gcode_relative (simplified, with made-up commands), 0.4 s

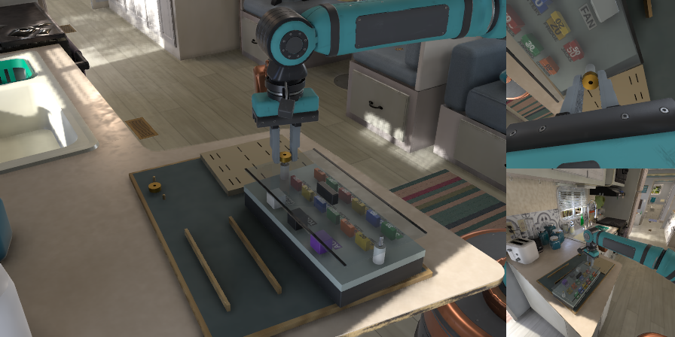R 670 -364 109, 0 0 -100, 82 -57 0, 23. Camera 1342 208 608, -61 -60 -51, -69 73 -3

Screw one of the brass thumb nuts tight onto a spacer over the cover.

G91 G1 X0.0 Y-0.6 Z0.0 A-0.1 B0.0 C-44.8 S0.0
